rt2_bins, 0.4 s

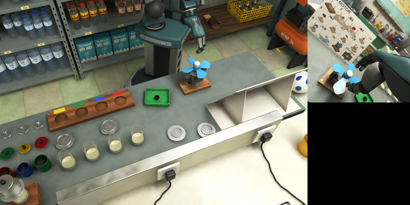R 365 349 1026, 1 1 -100, 69 73 1, 50, tips 15 15 124, 24 79 125, 6 80 125. Base. Camera 1287 560 1784, -56 -26 -79, -42 91 0

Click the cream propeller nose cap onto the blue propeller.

0 118 116 146 127 129 130 122 128 128 128 128 128 128 128 128 128 128 128 128
